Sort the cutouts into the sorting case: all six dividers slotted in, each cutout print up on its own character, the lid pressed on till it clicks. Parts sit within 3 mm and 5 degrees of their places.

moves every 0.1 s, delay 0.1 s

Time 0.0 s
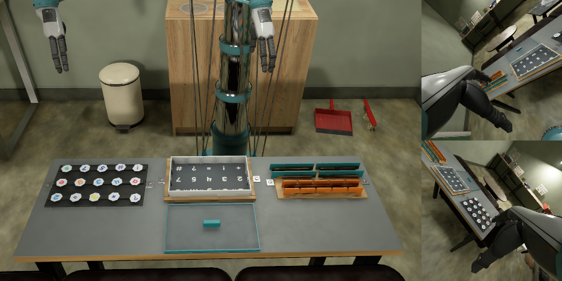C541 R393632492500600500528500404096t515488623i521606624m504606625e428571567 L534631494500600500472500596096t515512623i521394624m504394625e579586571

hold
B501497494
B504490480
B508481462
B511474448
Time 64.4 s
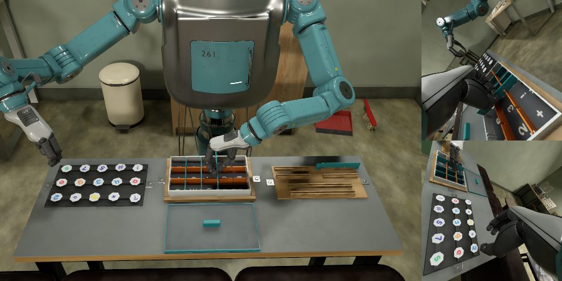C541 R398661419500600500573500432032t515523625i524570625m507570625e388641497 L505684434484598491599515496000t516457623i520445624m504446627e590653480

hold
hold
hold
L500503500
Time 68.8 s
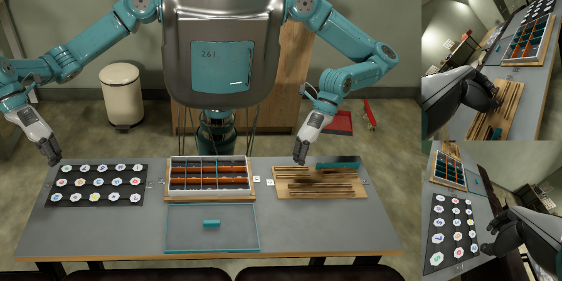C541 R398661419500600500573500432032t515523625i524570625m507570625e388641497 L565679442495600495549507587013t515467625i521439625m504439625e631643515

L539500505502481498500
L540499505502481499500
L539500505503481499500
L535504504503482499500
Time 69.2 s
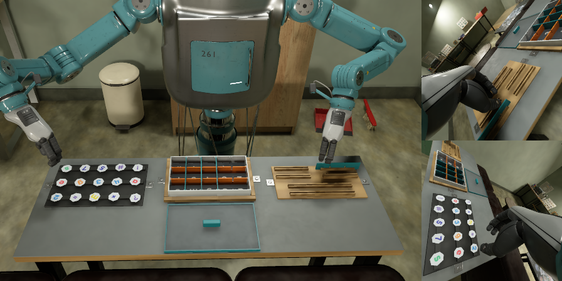C541 R398661419500600500573500432032t515523625i524570625m507570625e388641497 L582679444498600497524503597013t515467625i521439625m504439625e637634524

L528509503502482499500
L516517502501486499500
L506523501501492499500
L501522500
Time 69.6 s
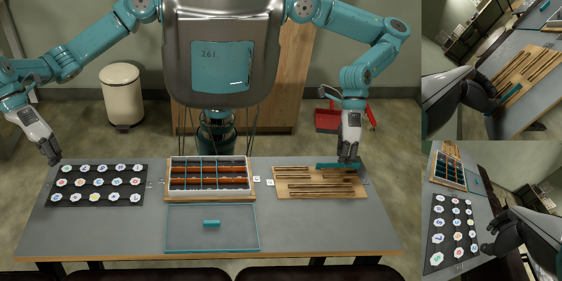C541 R398661420500600500573500432032t515523625i524570625m507570625e388641497 L594682445499600500499500600013t515467625i521439625m504439625e639629528

L500515500500499500500
L500507500
hold
L499500500
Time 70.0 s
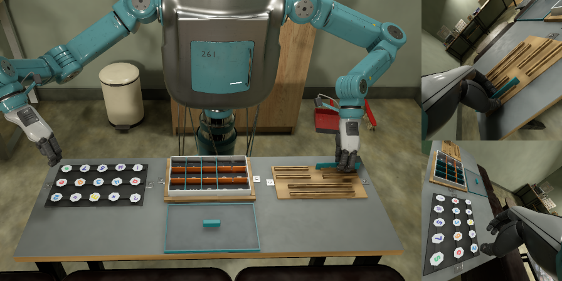C541 R398661420500600500573500432032t515523625i524570625m507570625e388641497 L594689445499600500496500600013t515467625i521439625m504439625e638634528

hold
hold
Lt501489498i501507498m500505500
hold
Lt501489498i500507499
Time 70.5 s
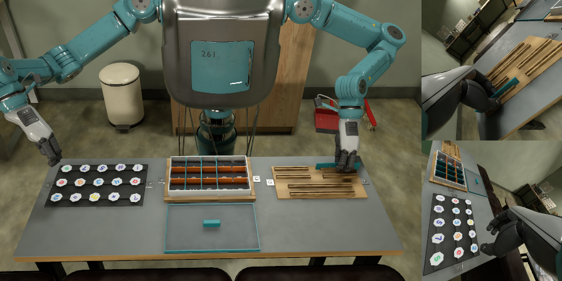C541 R398661419500600500573500432032t515523625i524570625m507570625e388641497 L594689445499600500496500600006t516463624i521442624m504441625e638634528

Lt501492498i499506499m500503500
Lt502488497m500503500
Lt502486495i499508497m501505500
Lt502484493i500509496m501506499
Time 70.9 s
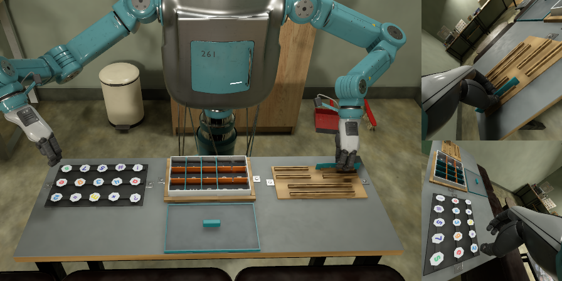C541 R398661419500600500573500432032t515523625i524570625m507570625e388641497 L594689445499600500496500600000t516457624i521445624m504444626e638634528

Lt502482492m501507498
Lm501508496
Lt501482491
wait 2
L500494500
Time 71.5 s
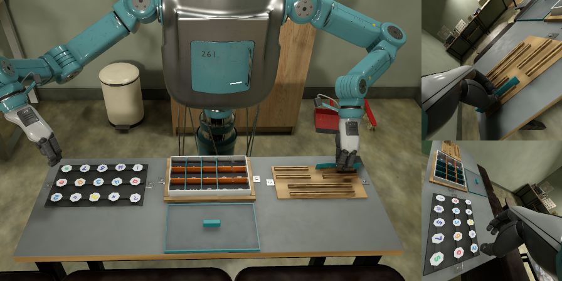C541 R398661419500600500573500432032t515523625i524570625m507570625e388641497 L594689445500600500496500600000t517457623i522445624m505444626e638634528

L500489500
L500490500
hold
hold
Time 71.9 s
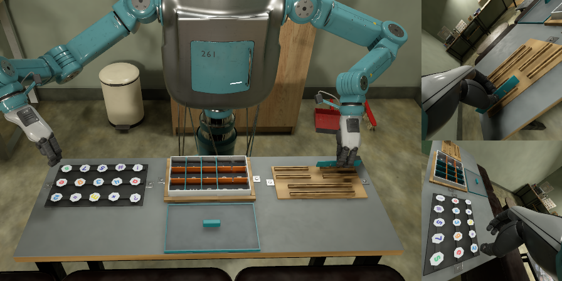C541 R398661420500600500573500432032t515523625i524570625m507570625e388641497 L594686445499600500497500600000t517456623i522444624m505445626e639632528

hold
hold
L500490500
L499481500500502500500
L496478499500508500500
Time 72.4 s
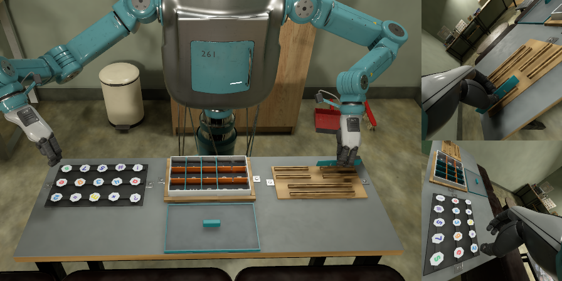C541 R398661419500600500573500432032t515523625i524570625m507570625e388641497 L594685445499600500496500600000t517456623i522444624m505445626e639631528

L491481498499515501500
L480487497498519502500
L469494496498519502500
L464499495498519502500
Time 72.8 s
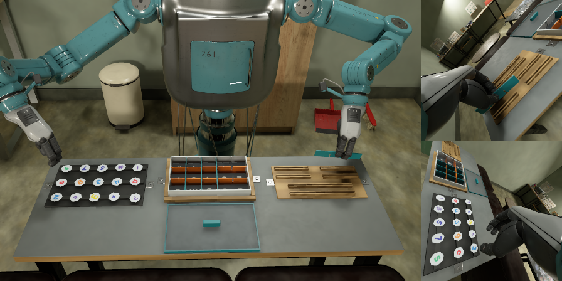C541 R398661420500600500573500432032t515523625i524570625m507570625e388641497 L590677445498600499515501599000t517456622i522444624m505445626e640628527

L465501495498519502500
L466501495498519502500
L466501495498519502500
L466501495498520501500
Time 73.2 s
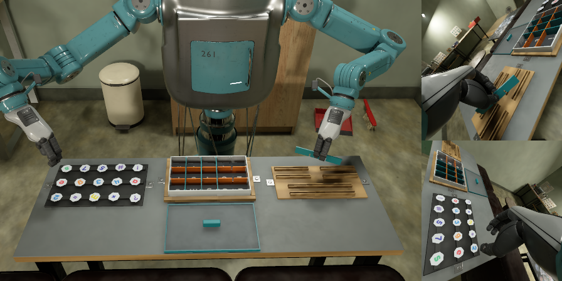C541 R398661420500600500573500432032t515523625i524570625m507570625e388641497 L575677443495600497541505591000t517456622i522444624m505445626e635637520

L466502495498520501500
L466501495498519502500
L466501495498519502500
L466501495498519502500
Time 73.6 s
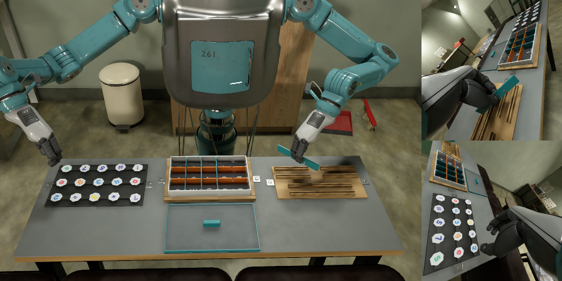C541 R398661419500600500573500432032t515523625i524570625m507570625e388641497 L560677440492600496565508576000t517456622i522444624m505445626e629644511

L466501495498519502500
L466501495498519502500
L465501495498519502500
L465501495498519502500
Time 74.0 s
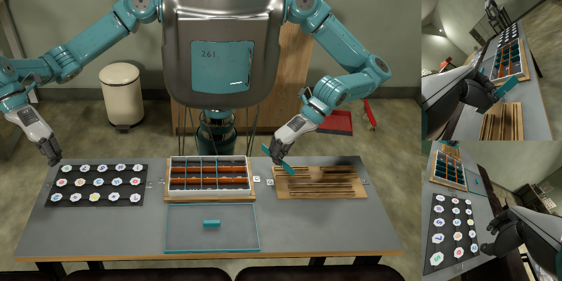C541 R398661419500600500573500432032t515523625i524570625m507570625e388641497 L546678438489599496583512554000t517456622i522444624m505445626e621649502

L466501495498519502500
L466501495498519502500
L466501495498519501500
L466501495498517501500
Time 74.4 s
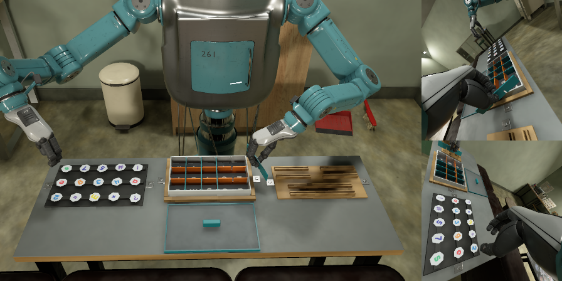C541 R398661419500600500573500432032t515523625i524570625m507570625e388641497 L531678436485599497595515529000t517456622i522444624m505445626e611652491

L468501495498515501500
L475504496499513501500
L484505497499511501500
L493504499499506501500
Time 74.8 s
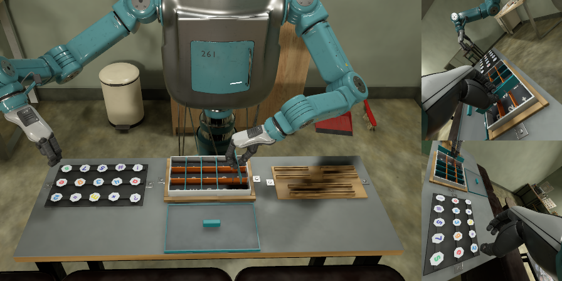C541 R398661419500600500573500432032t515523625i524570625m507570625e388641497 L518679434483599498598517506000t517456622i522444624m505445626e599652483

L498501500
hold
L500500500500500500500
hold
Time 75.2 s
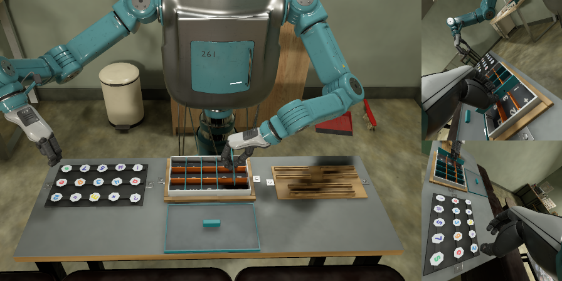C541 R398661419500600500573500432032t515523625i524570625m507570625e388641497 L516680434482598498598518500000t517456622i522444624m505445626e597652482

hold
L500503500497500501500
L500505499495501502500
L500506499
L500504500
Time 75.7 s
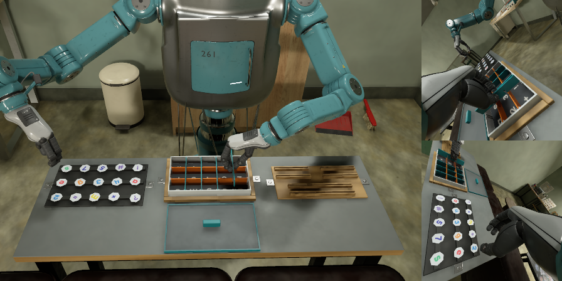C541 R398661420500600500573500432032t515523625i524570625m507570625e388641497 L516681434481598494598519499000t517456622i522444624m505445626e597653483

L500505501
L500505501
L500504501
L500502501
